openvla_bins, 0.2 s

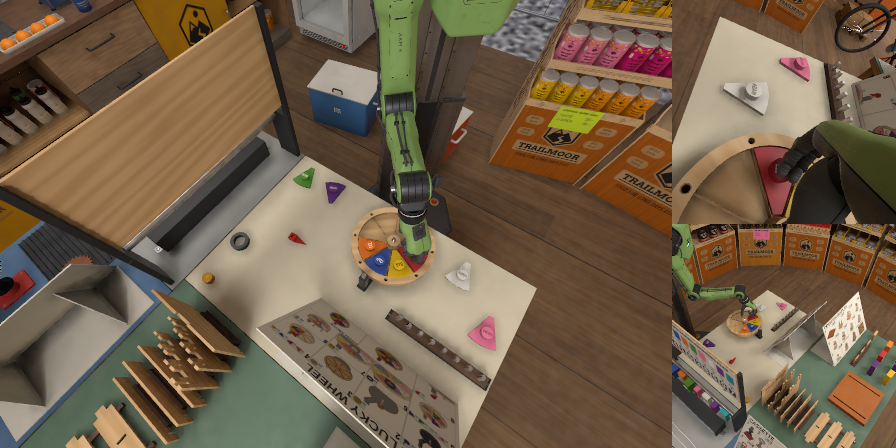R 199 50 826, -13 21 97, 41 90 -14, 53, tips 15 12 124, 23 79 125, 7 81 126, -10 40 66. Base. Camera 849, -6 -46 -89

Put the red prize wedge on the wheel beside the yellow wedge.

134 108 138 128 131 128 148 128 128 128 128 129 128 128 128 128 128 128 128 128 128 128
